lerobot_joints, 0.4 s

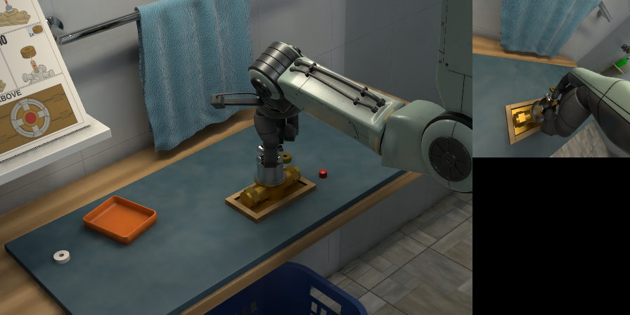R joints 19 -10 105 -27 -69 50, 443 -202 108, 0 0 -100, 43 -90 0, 16, tips 23 31 129, 23 81 130, 8 53 89, -13 48 80. Torso joints 786. Camera -98 792 814, 45 -72 -53, -87 -50 -6
{"j1.pos": 18.8, "j2.pos": -10.0, "j3.pos": 104.5, "j4.pos": -27.4, "j5.pos": -69.2, "j6.pos": 49.7, "grip.pos": 14, "thumb_x.pos": 22.7, "thumb_y.pos": 31.3, "thumb_z.pos": 128.6, "index_x.pos": 23.3, "index_y.pos": 80.7, "index_z.pos": 130.0, "middle_x.pos": 8.3, "middle_y.pos": 52.6, "middle_z.pos": 89.3, "ring_x.pos": -13.4, "ring_y.pos": 48.3, "ring_z.pos": 79.5, "t1.pos": 786.2}

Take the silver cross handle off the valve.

{"j1.pos": 18.8, "j2.pos": -10.1, "j3.pos": 103.7, "j4.pos": -27.5, "j5.pos": -68.3, "j6.pos": 50.2, "grip.pos": 8, "thumb_x.pos": 21.7, "thumb_y.pos": 35.4, "thumb_z.pos": 128.6, "index_x.pos": 23.4, "index_y.pos": 74.0, "index_z.pos": 130.1, "middle_x.pos": 8.3, "middle_y.pos": 52.6, "middle_z.pos": 89.5, "ring_x.pos": -13.4, "ring_y.pos": 48.3, "ring_z.pos": 79.6, "t1.pos": 786.3}
